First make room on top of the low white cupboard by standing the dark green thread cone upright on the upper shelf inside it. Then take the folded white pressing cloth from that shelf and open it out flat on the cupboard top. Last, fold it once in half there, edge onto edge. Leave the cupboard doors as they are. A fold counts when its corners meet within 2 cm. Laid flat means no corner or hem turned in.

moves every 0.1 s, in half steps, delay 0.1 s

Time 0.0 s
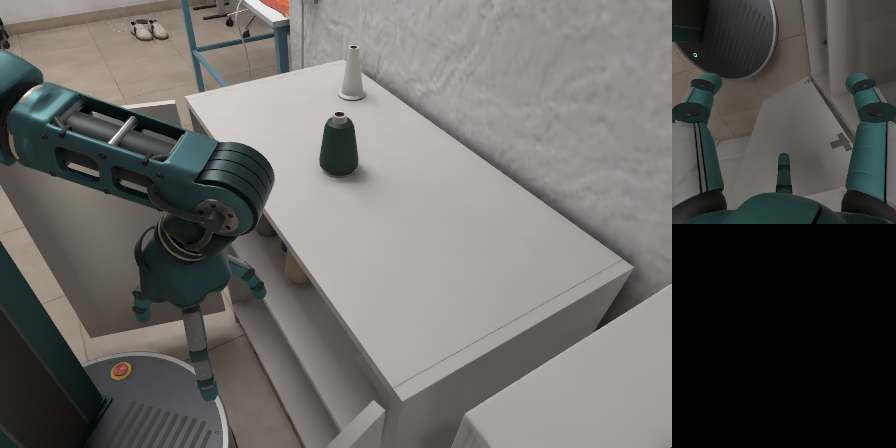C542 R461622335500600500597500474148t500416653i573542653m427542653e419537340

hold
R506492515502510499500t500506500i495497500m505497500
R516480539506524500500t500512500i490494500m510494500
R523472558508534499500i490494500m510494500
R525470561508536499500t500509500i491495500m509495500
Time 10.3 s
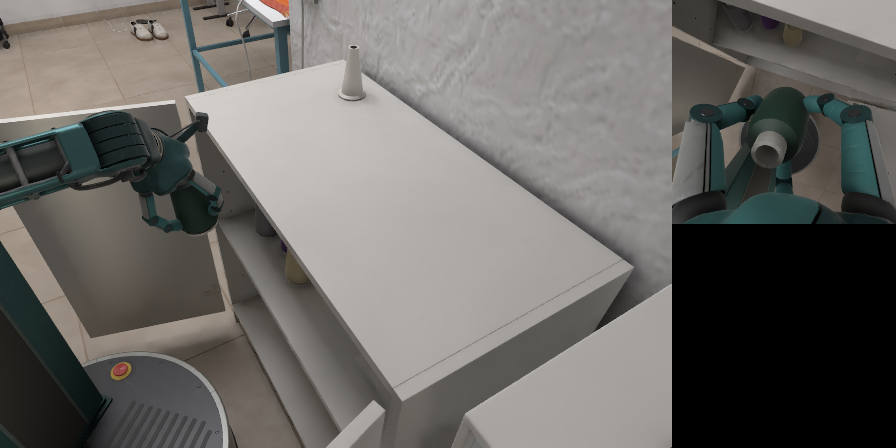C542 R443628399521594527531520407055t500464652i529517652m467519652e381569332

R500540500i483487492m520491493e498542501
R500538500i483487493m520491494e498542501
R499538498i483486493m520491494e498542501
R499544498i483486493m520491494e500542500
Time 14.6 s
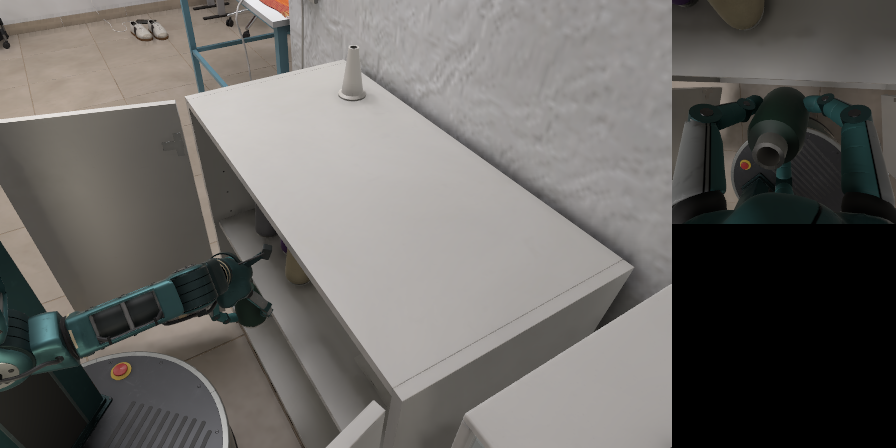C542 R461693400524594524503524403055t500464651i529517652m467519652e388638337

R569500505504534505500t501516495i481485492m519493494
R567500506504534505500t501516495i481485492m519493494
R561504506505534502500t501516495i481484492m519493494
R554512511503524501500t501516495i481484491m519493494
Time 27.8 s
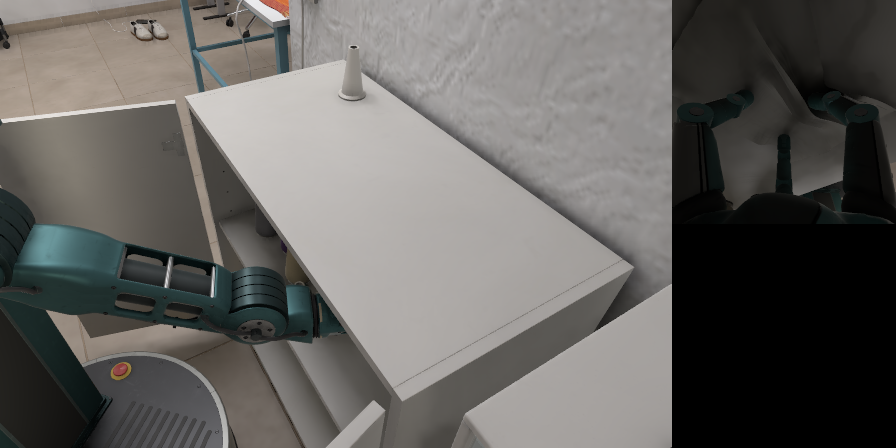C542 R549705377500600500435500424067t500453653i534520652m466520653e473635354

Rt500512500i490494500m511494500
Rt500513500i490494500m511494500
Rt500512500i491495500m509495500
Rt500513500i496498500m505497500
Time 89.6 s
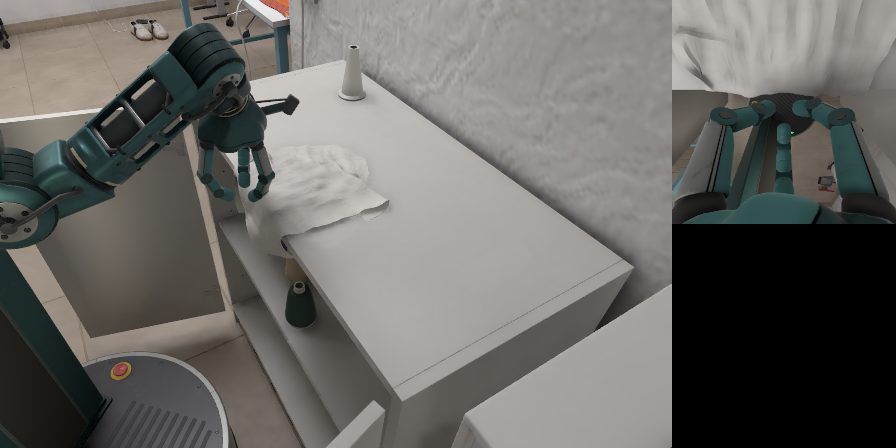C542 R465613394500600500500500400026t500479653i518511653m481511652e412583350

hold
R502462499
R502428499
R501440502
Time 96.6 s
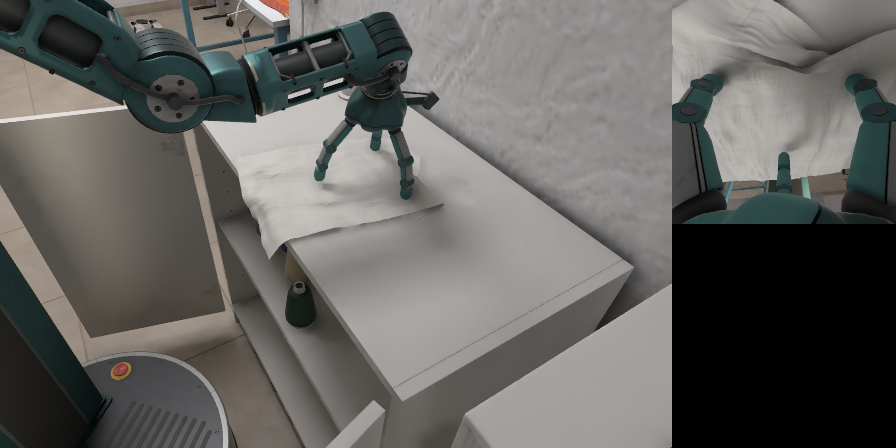C542 R517617412493600499470496405148t500418652i571541652m429541653e456558369

R542502466499540498500
R543502461500540500500i500500501
R540502460500540500500t500500501
R539502458500540500500
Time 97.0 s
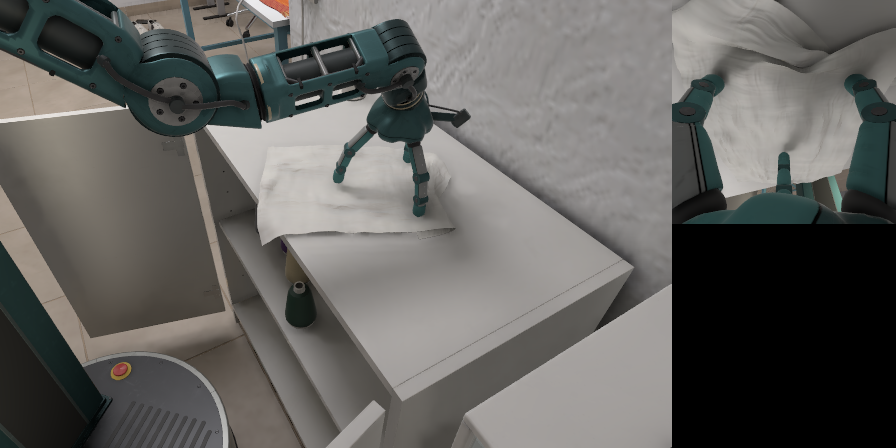C542 R526617404493600501444497417148t500419652i572541653m429541653e458556366

R539502457500540500500
R539504452500540500500
R539504452500540500500
R539504448500540500500
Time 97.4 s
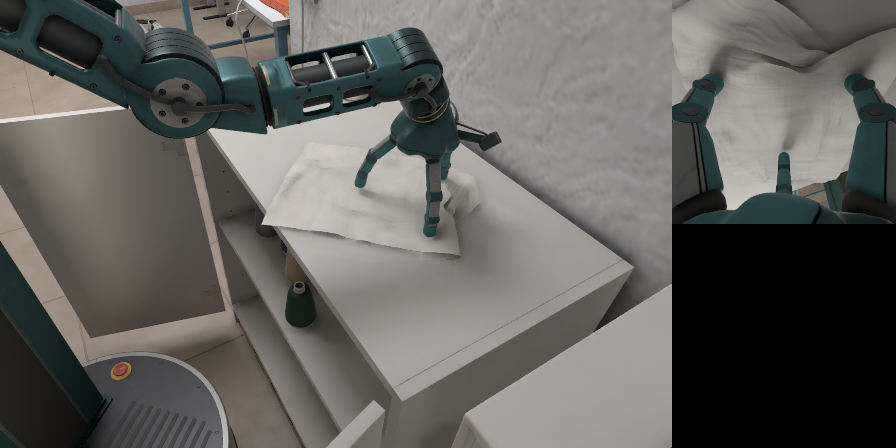C542 R533617396494600502425497434148t500418653i572541653m429541653e460555363

R539504448501540502500
R539504446501540502500i499500500
R530504458500532500500
R516504476
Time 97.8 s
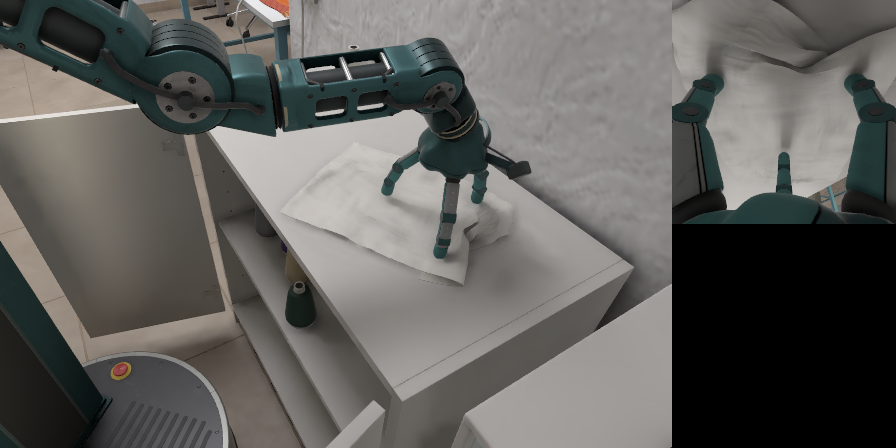C542 R541617385494600504409497458148t500418653i571541653m429541653e464552360

hold
hold
Rt500500499i500500499
R493486505501498502500
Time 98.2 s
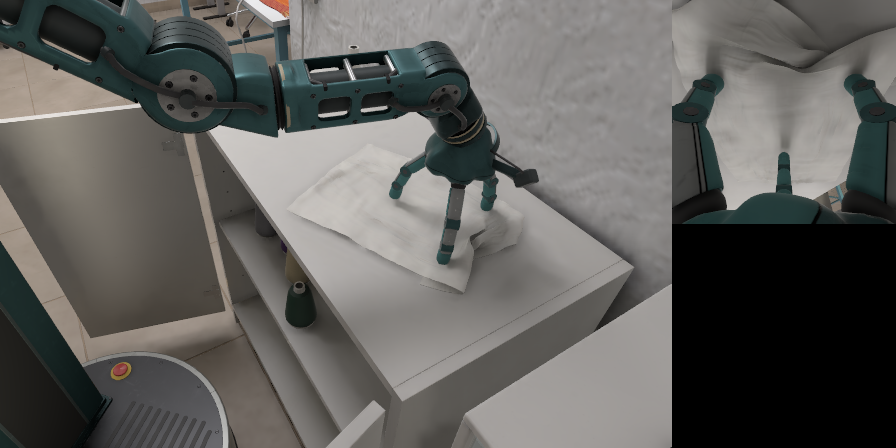C542 R542617384495600504408497461148t500418653i571541653m429541653e465551359

R485454510501494502500
R480440514499484498500
R479456513499472498500t500500501i500500501
R479476513499464498500
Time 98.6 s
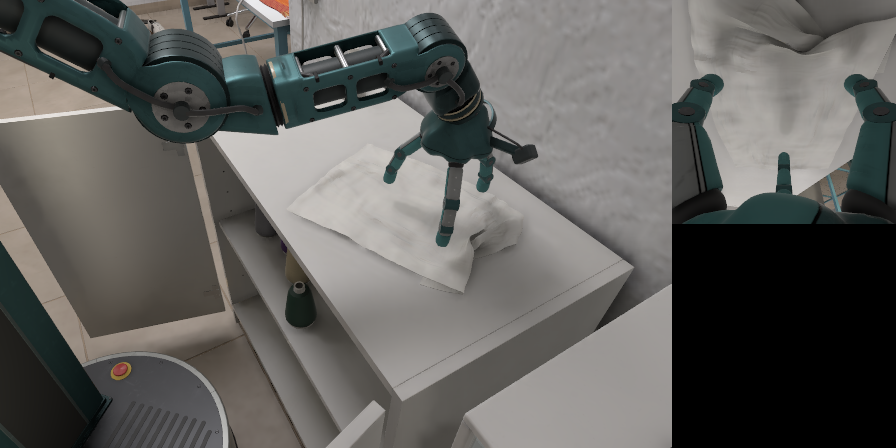C542 R539608386495600503413498452148t500418652i571541652m429541653e462555359

R483486511499462498500
R482490514499460496500
R482488514499460496500
R479488513499462498500
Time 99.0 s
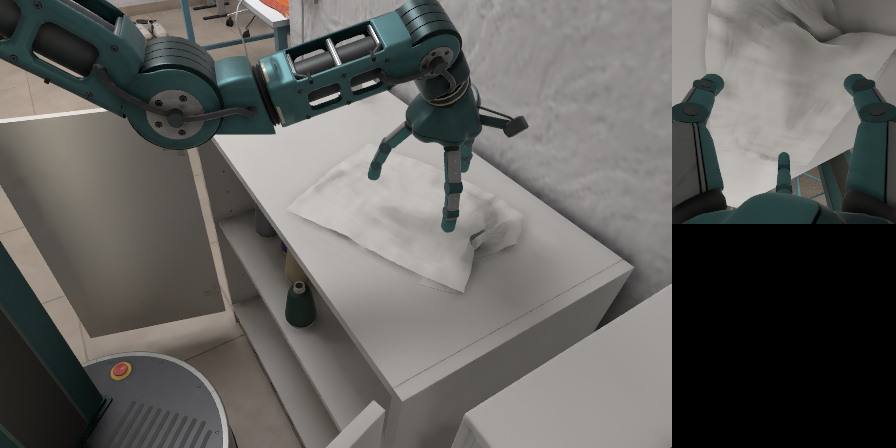C542 R535605389497600501430499429148t500418653i571541653m429541653e460556359

R479486513501462497500
R479488513501462497500
R479488513499462496500
R485490510499472498500
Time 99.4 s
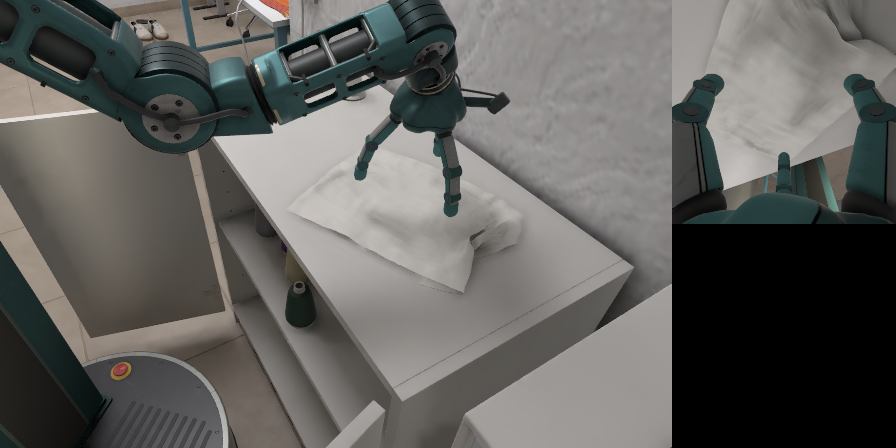C542 R531603391499600500449500414148t500418653i571541653m429541653e460557359

R493494505500486500500
hold
hold
hold
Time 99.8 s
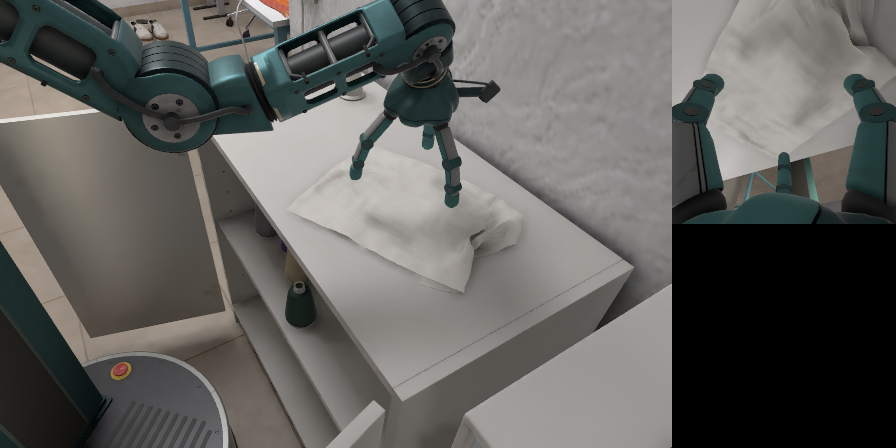C542 R530602392500600500458500409148t500418653i571541653m429541653e460557359

R500506500e500508500
R500518500e500522500
R498530501e500532500
R500530500e500532500
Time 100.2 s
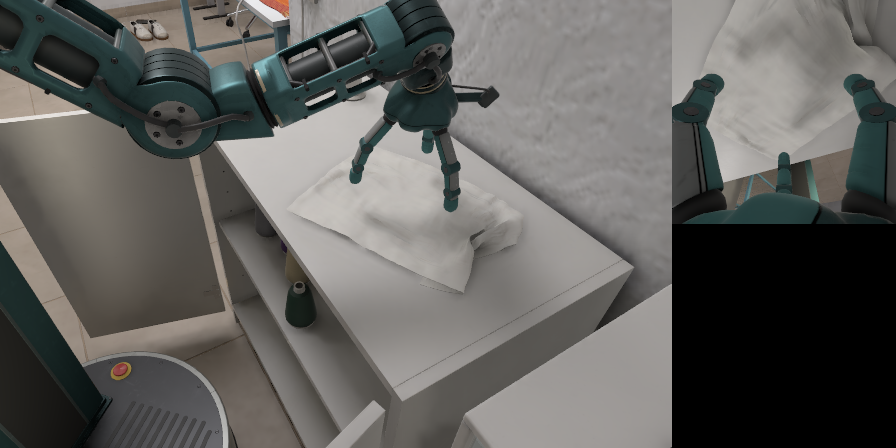C542 R530604392500600500457500410148t500418653i571541653m429541653e460559359

R500520500e500522500
hold
hold
hold
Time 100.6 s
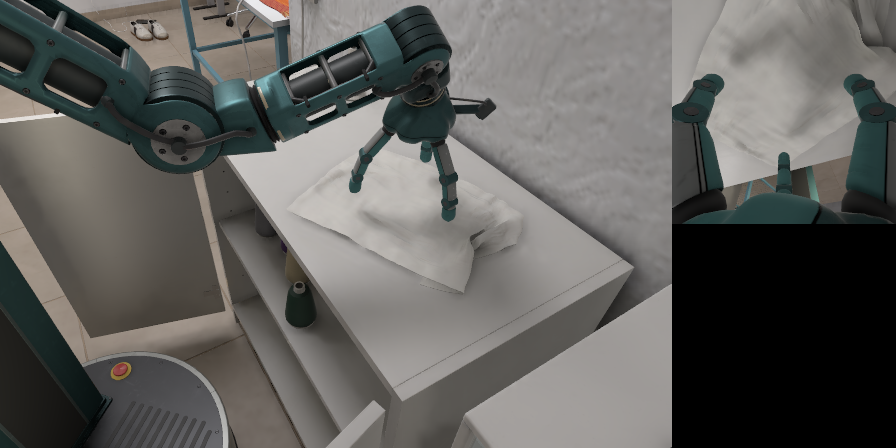C542 R530608392500600500457500410148t500418653i571541653m429541653e460564359

hold
R497504503500484500500t500502500i498499500m502499500
R491504506500470500500t500504500i497498500m504498500
R488504507500464500500t500504500
R488504507500462500500t500504500i497498500m503498500
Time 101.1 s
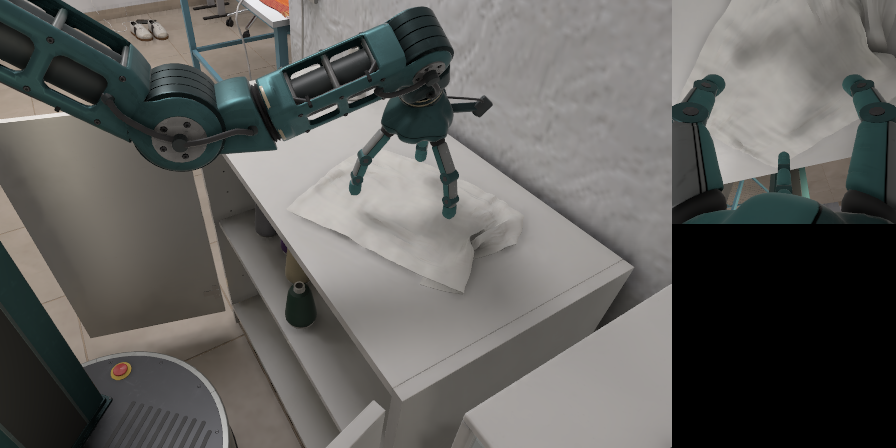C542 R529608393500600500467500406143t500420653i569540653m431540653e460563360

R488504509500462500500i497498500m503498500
R488502509500462500500t500502500m503498500
R488504509501462502500t500502499i497498499
R488504507501464502500i501500500m499500500
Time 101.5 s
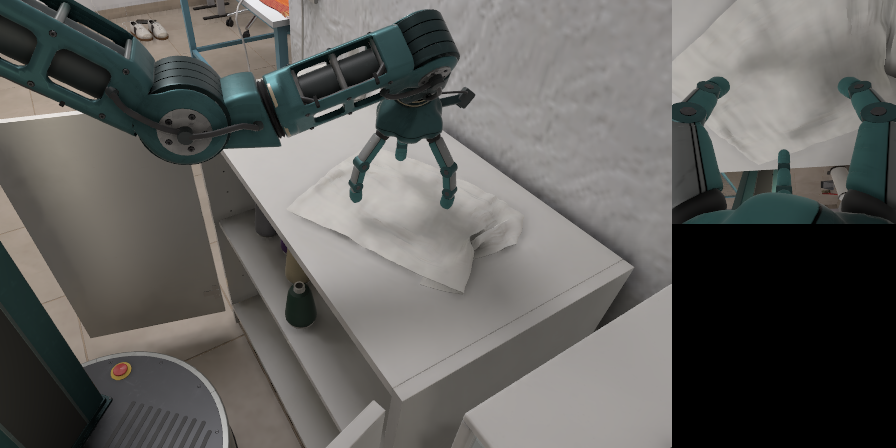C542 R526609395500600500497500400134t500424653i565538653m436537653e463560360

R488504507500464500500t500507501i490494502m510494502
R490502508500462500500t500501500i499500500m501500500
R488504509500462500500t500505501i492495501m507496501
R488504509500464500500t500514501i483490501m516491501
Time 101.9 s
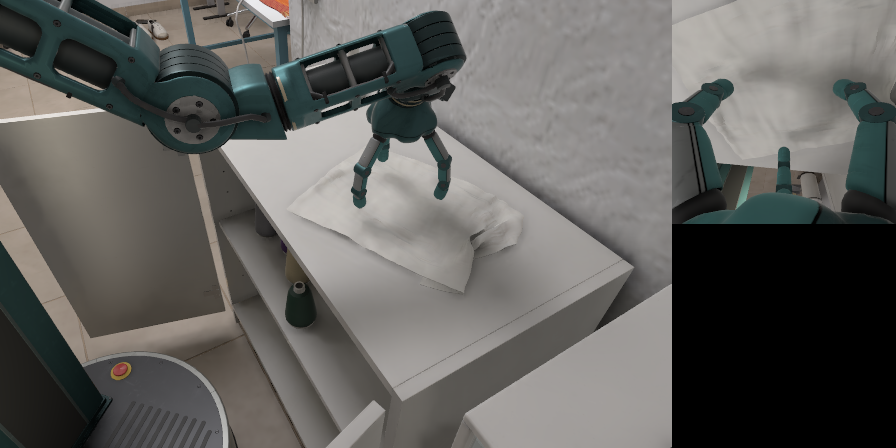C542 R524610396500600500524500403124t500428653i560535654m440535654e465557362

R488504507500464500500t500498500i503502499m497502499
R490502506501462502500t500494499m493504498
R490502506501462502500
R490504506500464500500
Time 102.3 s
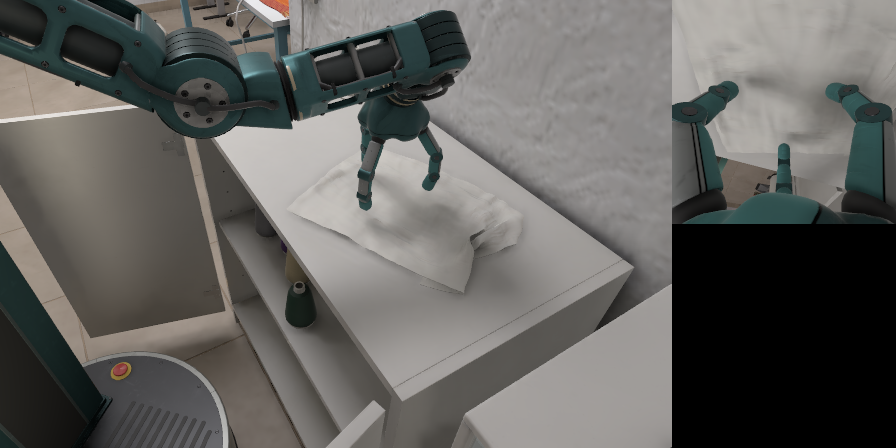C542 R522611398500600500549500413123t500428653i560535654m440535653e467553364

R490508508500466500500
R490514508500468500500
R493528505500480500500
R496540501
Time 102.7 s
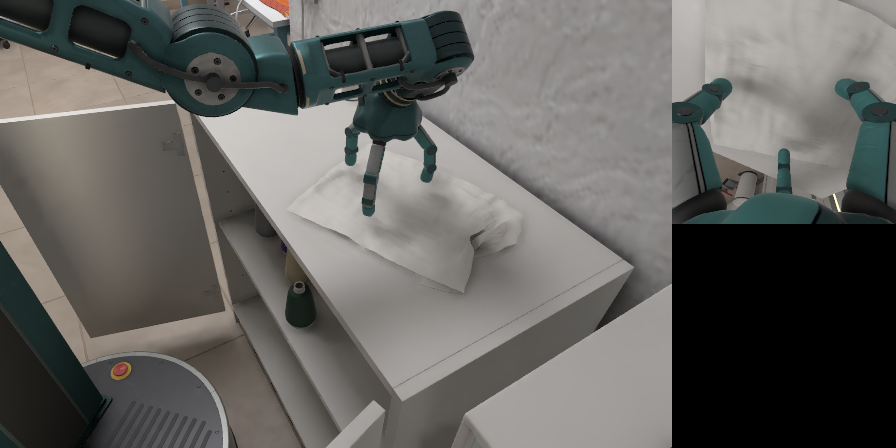C542 R520612399500600500567500426129t500427653i563536653m437536652e469550366

R500530500
hold
R499504498
hold
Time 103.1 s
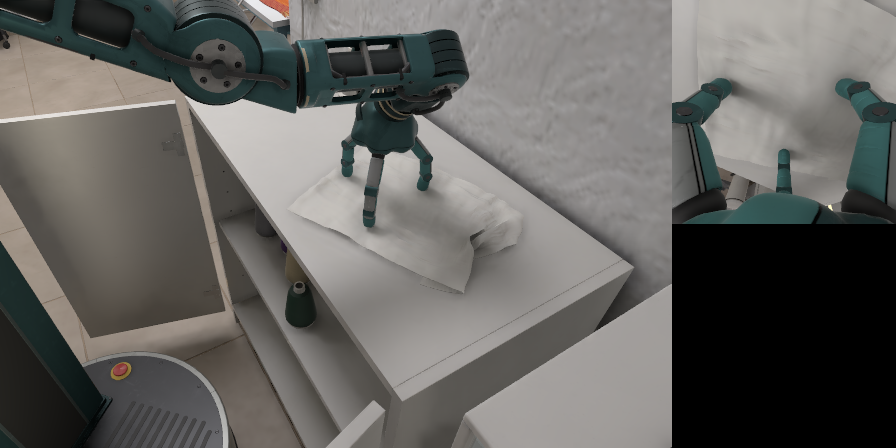C542 R520618400500600500569500428130t500427653i563536653m437537652e470547367

R501504497500502500500
R507502497500516500500i501500500
R516502498500532500500
R521502498501540502500
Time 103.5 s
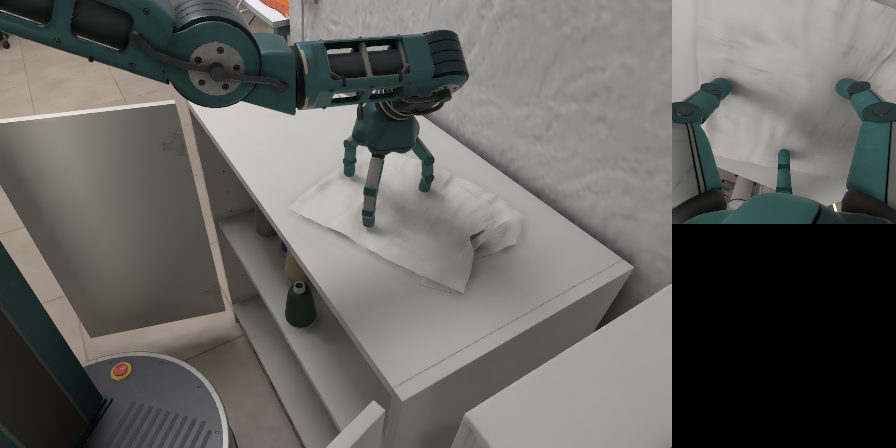C542 R521618400501600500564500423130t500426652i563537653m436537652e470548366

R521502498501540502500t500501500
R522504496500540500500
R520504496500538500500
R519502494500540500500
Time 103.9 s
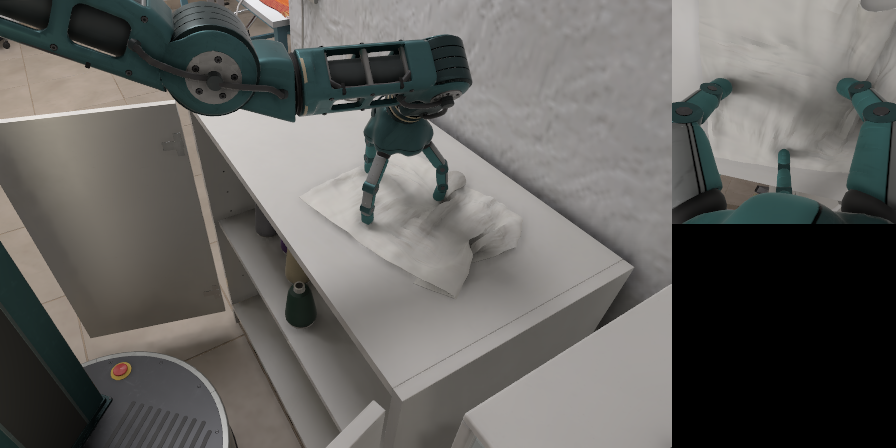C542 R525618399500600500540500408131t500427652i564537652m436537652e470549364

R521502494500540500500
R520502492500540500500
R518502491500540500500i499499500
R517502489500540500500
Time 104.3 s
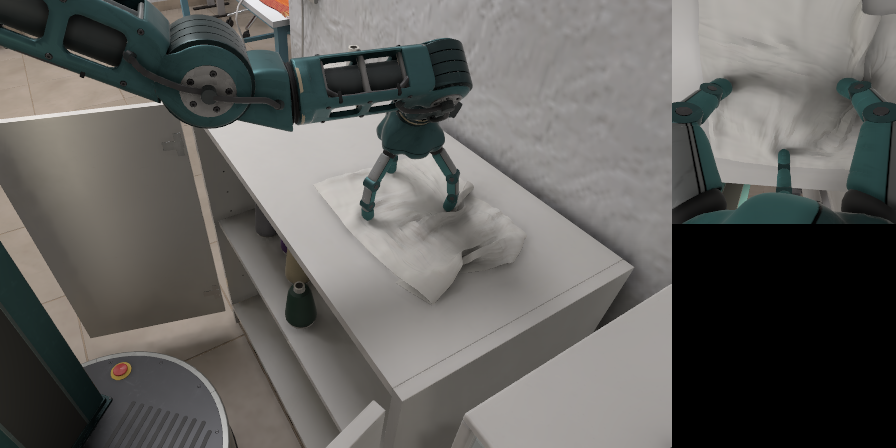C542 R529618398500600500513500401131t500427652i564537652m436537652e468552363

R516502487500538500500
R517502484500538500500
R515502483500540500500
R514502481500540500500
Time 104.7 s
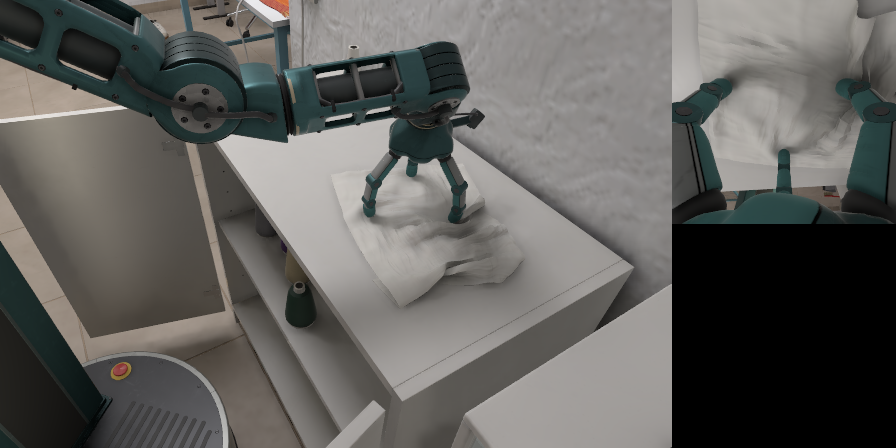C542 R533618395500600500485500401130t500427652i563536652m436537652e466555361

R512502480500538500500
R510502481500538500500
R509502479500540500500
R506502476500540500500
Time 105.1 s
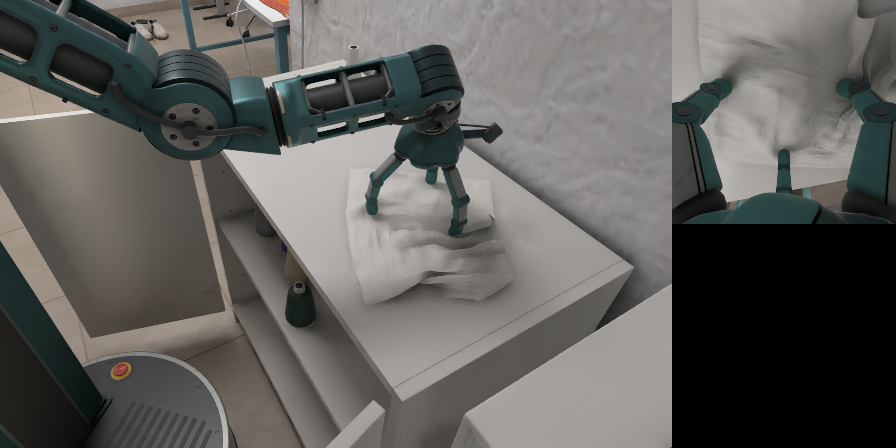C542 R535618391500600500458500409130t500427652i563537652m436537652e464559359

R504502473500538500500
R500502472500538500500
R497502471500540500500
R493502471500540500500
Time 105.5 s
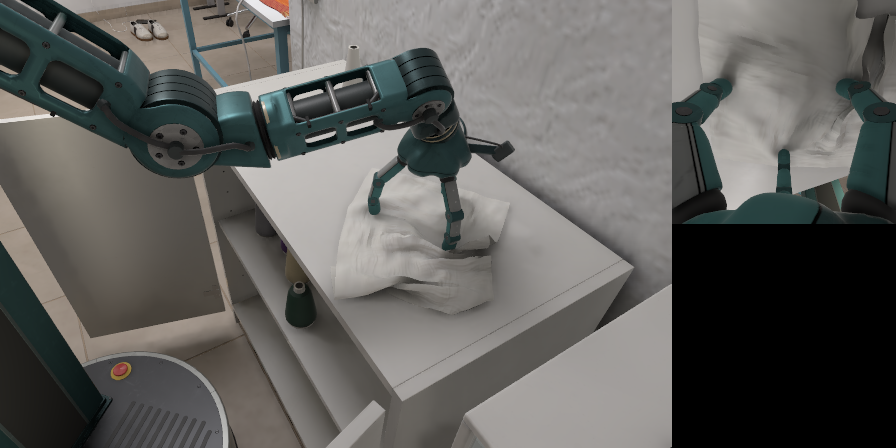C542 R535618385500600500432500427130t500427652i563537652m436537652e459565357

R488504470500538500500
R474502461500536500500
R457504452500532500500
R445502449500528500500m501499501
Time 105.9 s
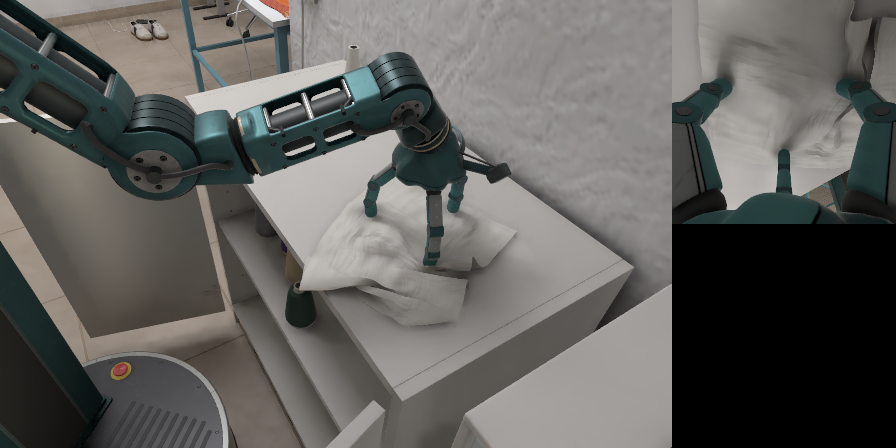C542 R531618378501600500417501445130t500427652i563537652m436537652e454570355

R438504452499522503500
R432504454499514503500i500500501
R431504457498506501500
R429504457500502500500
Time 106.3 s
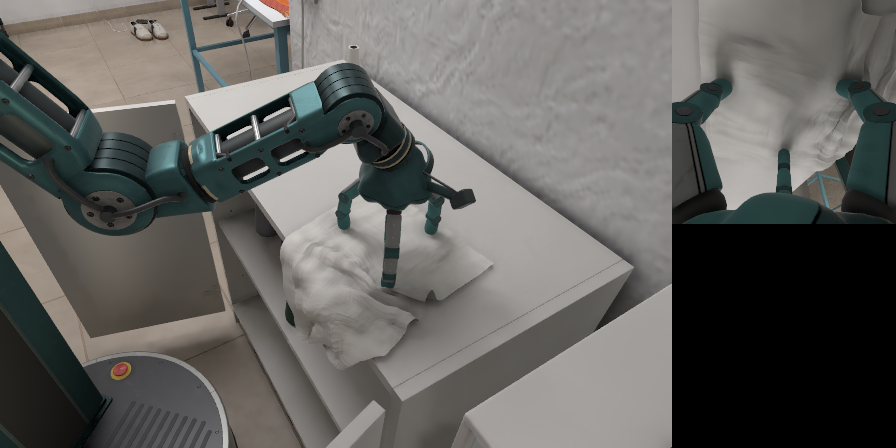C542 R517617368501600500410501457130t500427652i564537653m436537653e439581350

R434504460499502503500
R457504474
R483504490
R497504499500498500500i499500500
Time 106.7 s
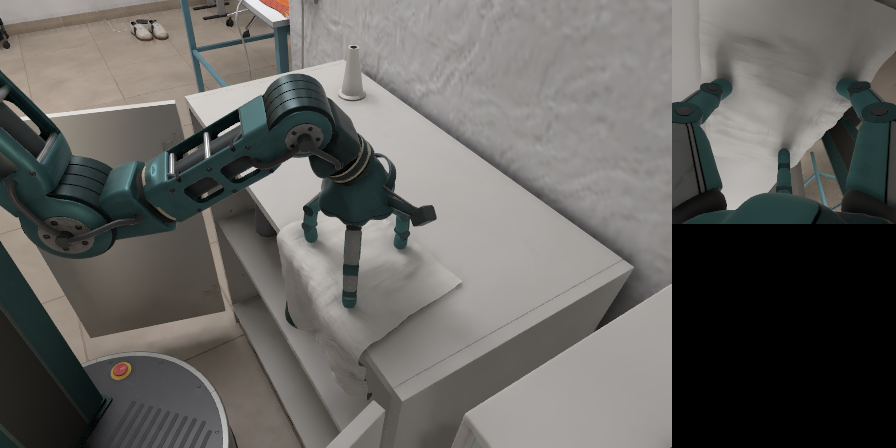C542 R508617362500600500409500459130t500427652i564537653m437537653e431584348

hold
hold
Ri499499500
hold
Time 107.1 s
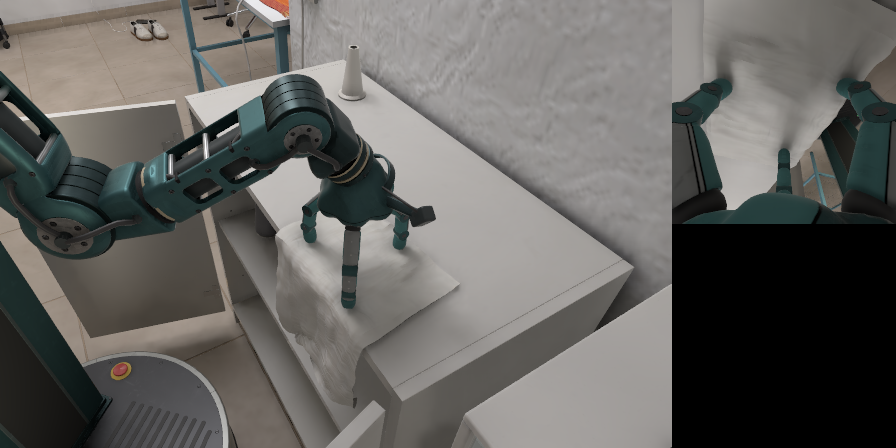C542 R508617362500600500409500458130t500427652i564537653m437537653e431584347

hold
Rm500500499
hold
hold
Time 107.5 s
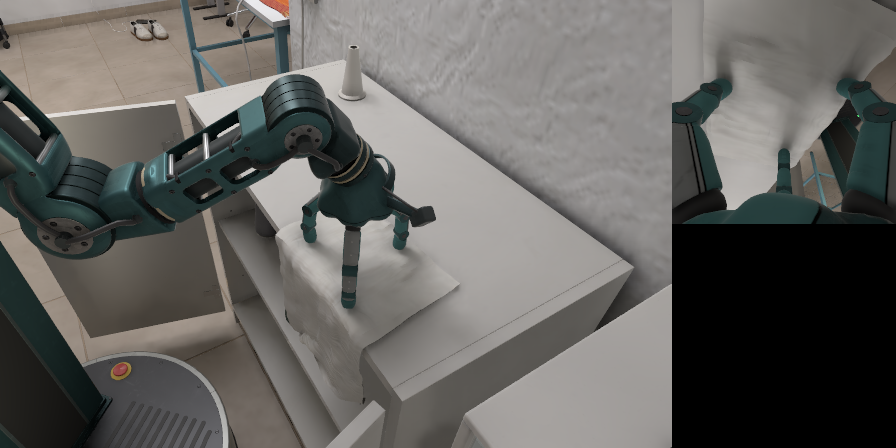C542 R508618362500600500409500458130t500427652i564537652m437536653e431584347

Ri498499500
hold
Rm500500501
hold
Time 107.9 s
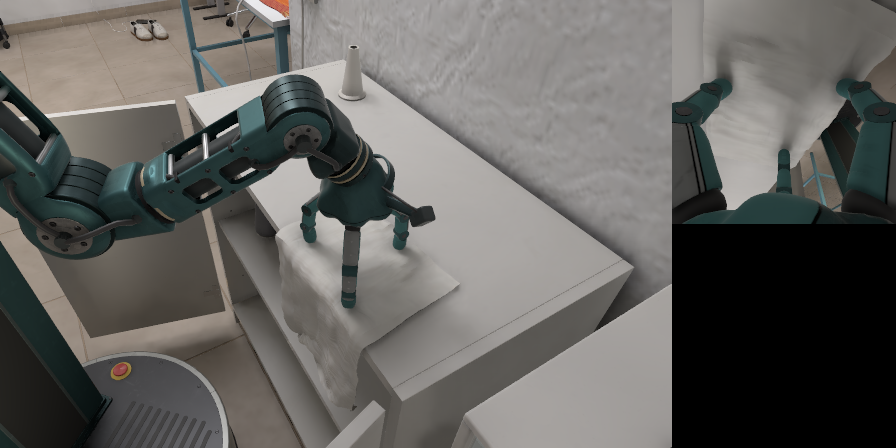C542 R508618362500600500409500458130t500427652i563537652m437537652e431584347

hold
hold
hold
hold
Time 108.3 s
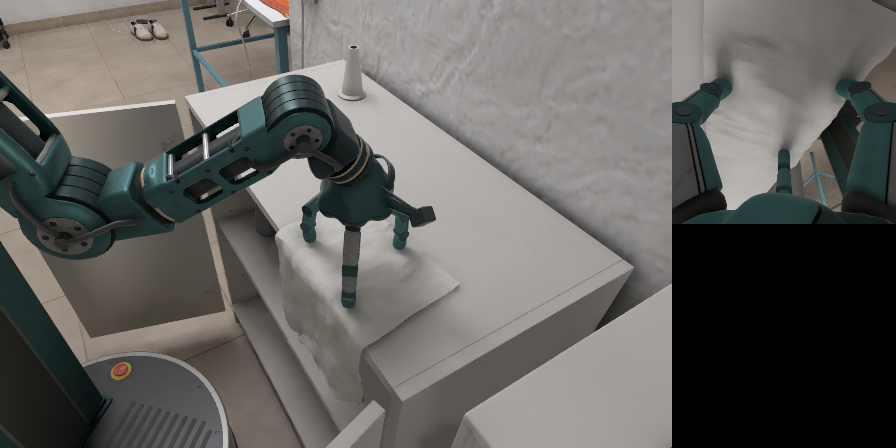C542 R508618362500600500409500458130t500427652i563536652m436537653e431584347

hold
hold
hold
hold
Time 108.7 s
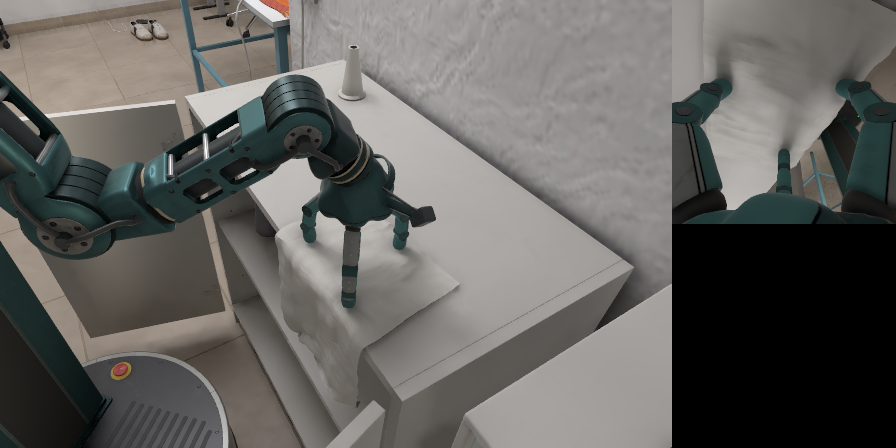C542 R508618362500600500409500458130t500427652i563536652m436537653e431584347

hold
R532504520t500499500i500500501
R562504537
R580504550
R580504550500498500500
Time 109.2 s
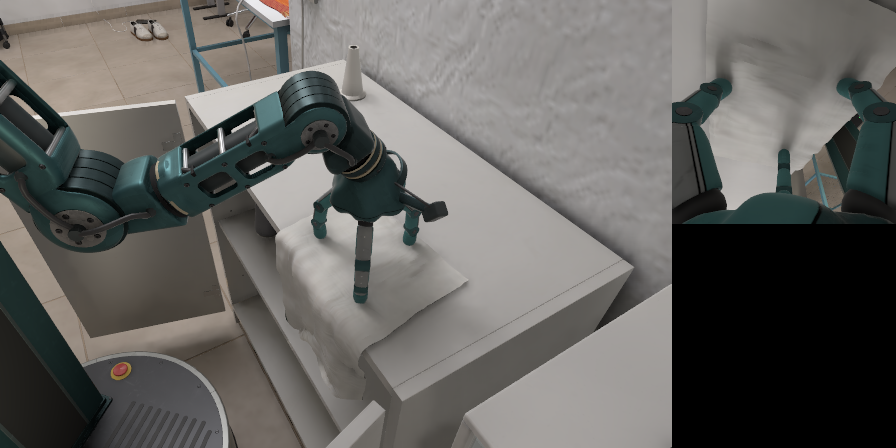C542 R514618366500600500409500458131t500427652i565537652m436537653e436582349

R578504549
R575504548
R578504549500498500500i498499500
R575504552500496500500
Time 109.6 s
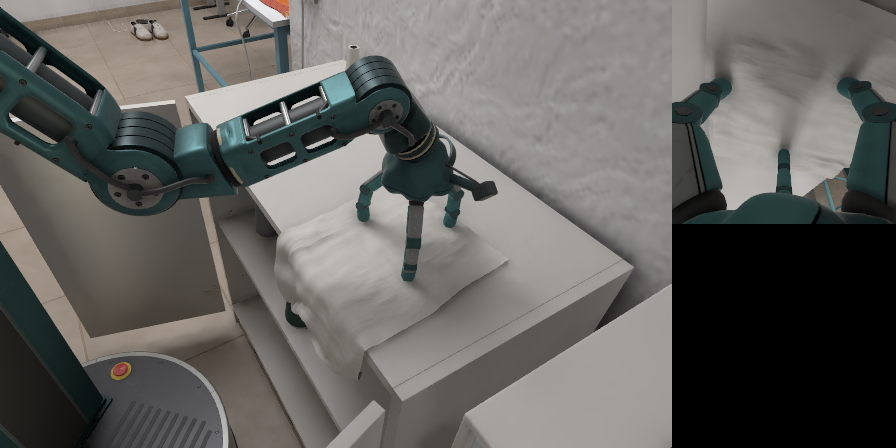C542 R530618375500600500409500458132t500426652i565537653m436537653e451572354

R557504557500488500500
R533504562500480500500
R506504564501470497500
R487504565500464500500
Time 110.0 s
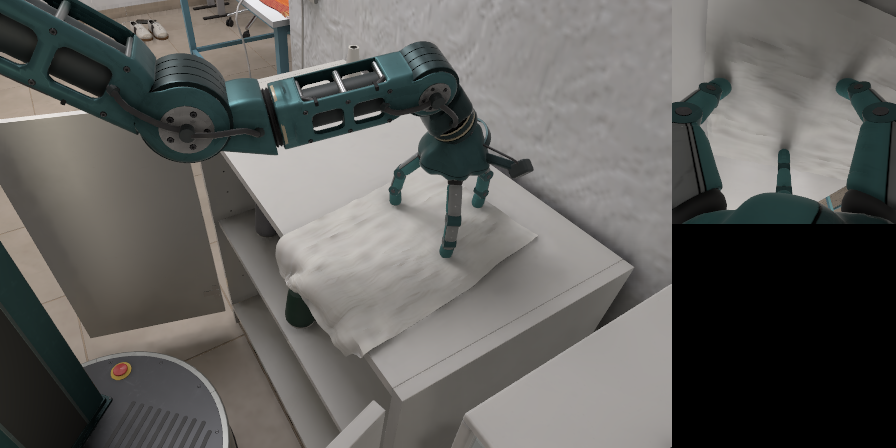C542 R542618386500600500413499451131t500426652i564537653m436537653e463559361

R476504564500460500500
R471504561500460500500m500500499
R466504555500460500500i501500500
R465504548500460500500
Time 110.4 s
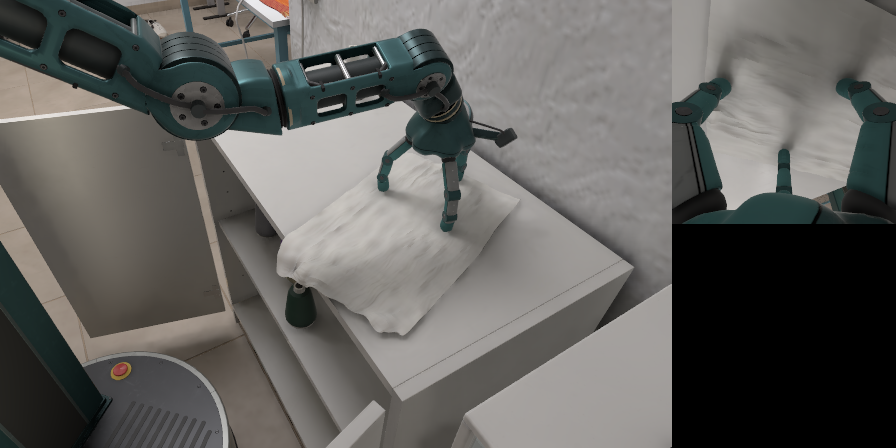C542 R538618401500600500431500428131t500426652i564537652m436537652e463557367

R465504542500458500500
R463504541500458500500m500500501
R462504539501460502500t500501501
R462504539501460502500m500500501
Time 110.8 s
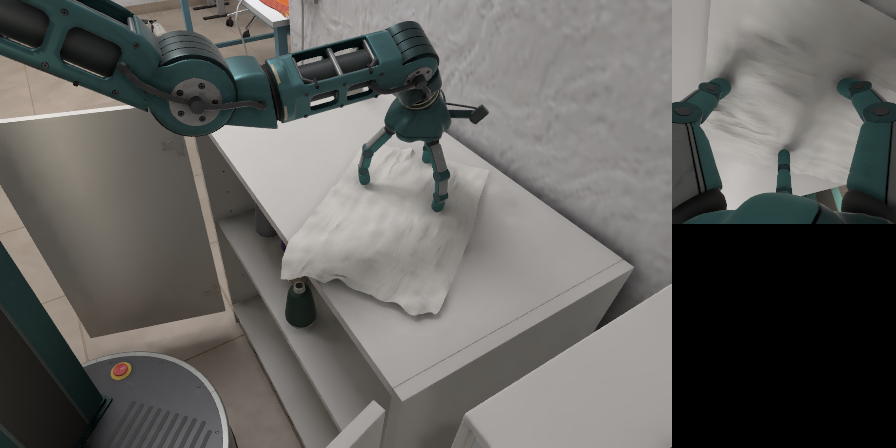C542 R532618409500600500451500413132t500426652i564537652m436537652e462558369

R459504538500460500500
R457504537500458500500i499499500
R455504538500458500500t500501500
R455504538500460500500
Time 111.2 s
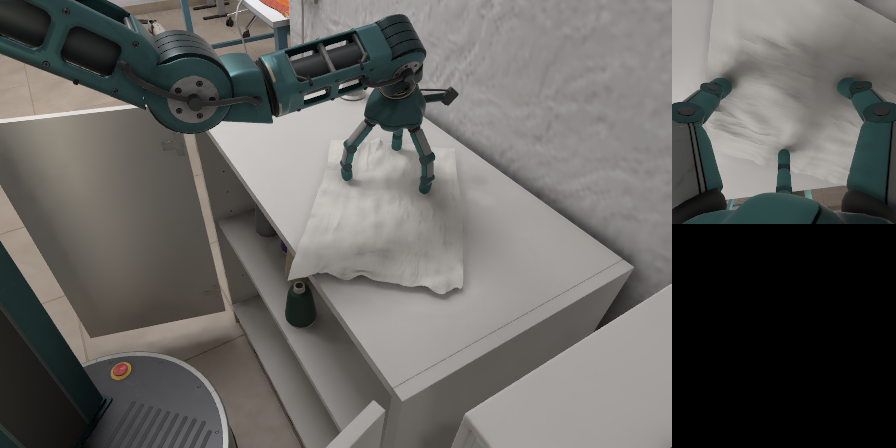C542 R524618417500600500478500403132t500426653i564537652m436537652e460559372

R456504535500460500500
R459504532500462500500
R473504519500474500500
R488504509
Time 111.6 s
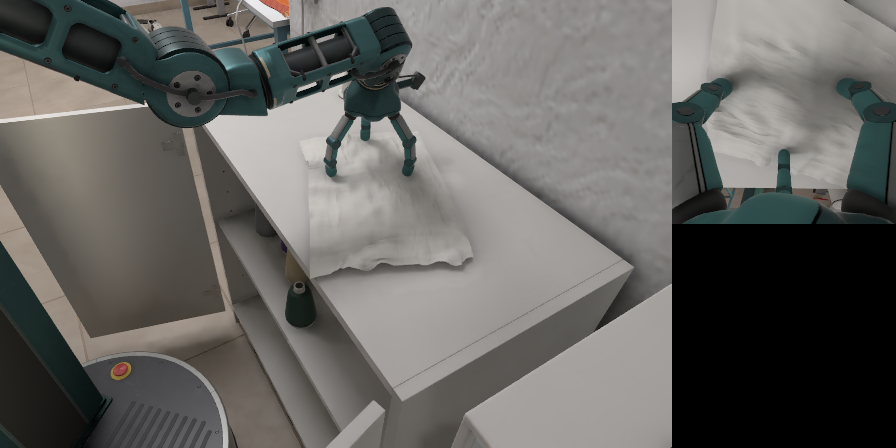C542 R514618425500600500508500400131t500427653i564537652m436537652e458559376

Rt500499499
hold
R498504501t500496499i503502500m499501500
R495504515t500494500i506503500m496503500
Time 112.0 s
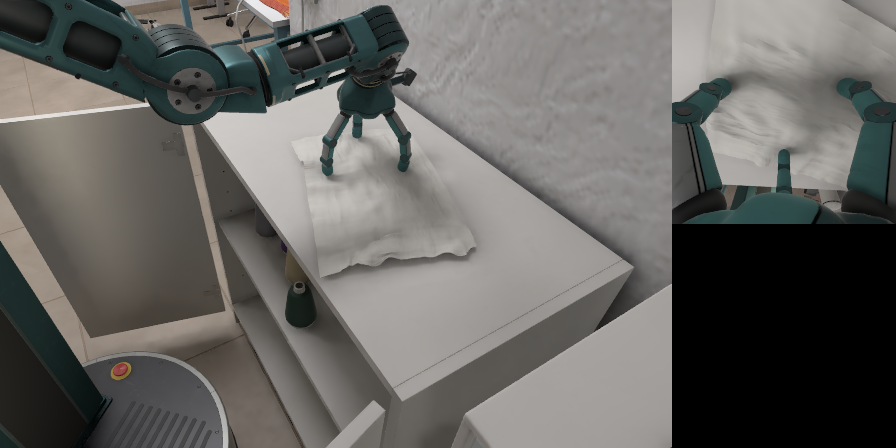C542 R514618425500600500510500401132t500426652i564537652m435537652e458559376

R492504529i506504500m495503500
R490502539500500500500
R489502541t500498500m497501500
R489502541
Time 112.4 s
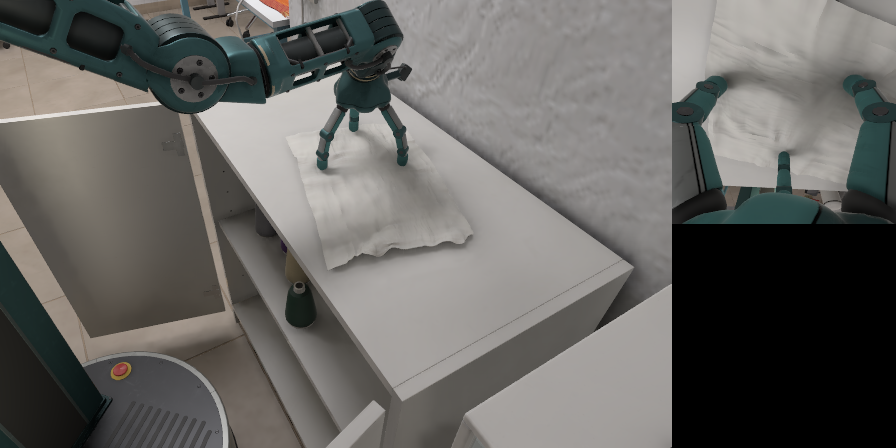C542 R512618431500600500510500401144t500421652i570541652m431540652e458557379

R489502537t500499500
R494502524i500500501m501500501
Ri499500501
Rm502499501
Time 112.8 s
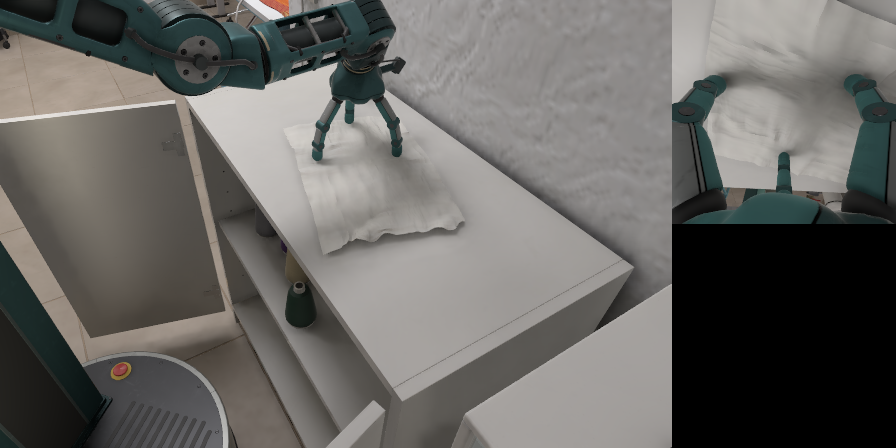C542 R510618438500600500510500400145t500421652i571541652m429541652e458554383

Rt500503501i495497502m505497502
R501496497t500510502i487493503m513493503
R503468490500502500500t500516503i479488504m521488504
R508440477500506500500t500515502i479488503m520488503
R515438451500512500500t500491498i508505497m491505497
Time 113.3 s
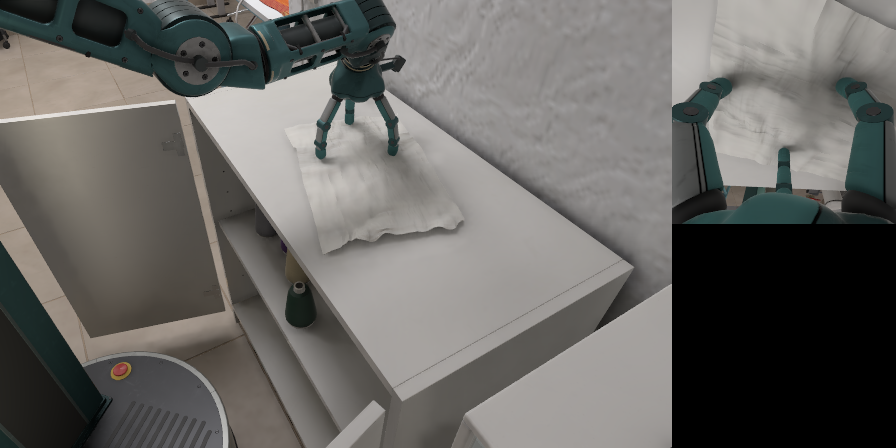C542 R510615437500600500510500400123t500429654i560535655m440535655e457554383

R519458423500520500500
R518478426500520500500
R511490459
hold
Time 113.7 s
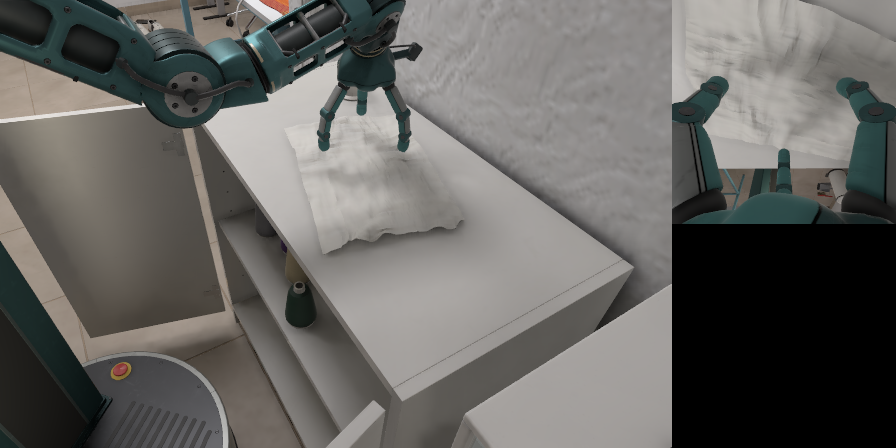C542 R514606424500600501498501400138t500421653i566538653m434538653e456561375

hold
R501498497500502500500
R507492474500506500500
R514488449500514500500
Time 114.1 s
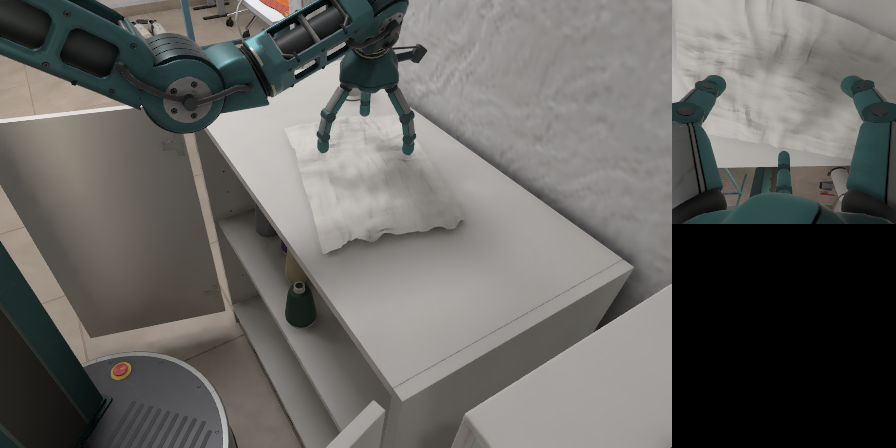C542 R514605422500600500496500400142t500420652i568539653m431540653e457561373

R519482428500520500500
R521480423498520501500
R513488447498514501500
R507494480
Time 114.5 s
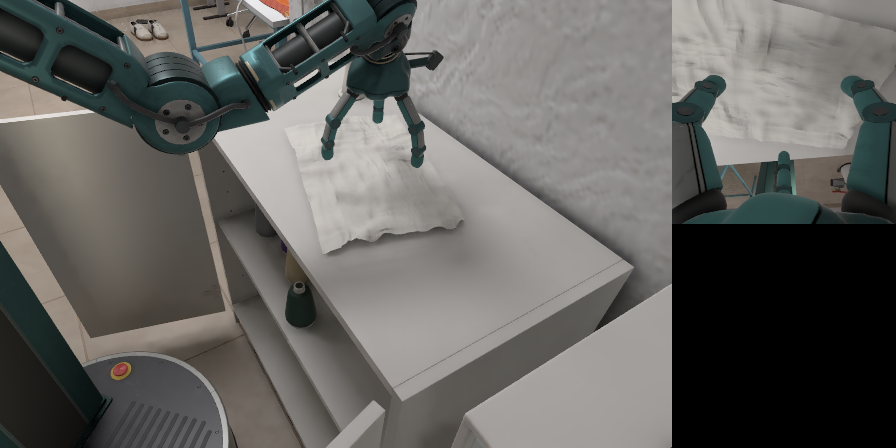C542 R517602410500600500485500401142t500420652i568539652m431540653e457564368

hold
R500500500
R500502500t500505500i498499500m502499500
R506504493500496500500t500511500i493496500m507496500
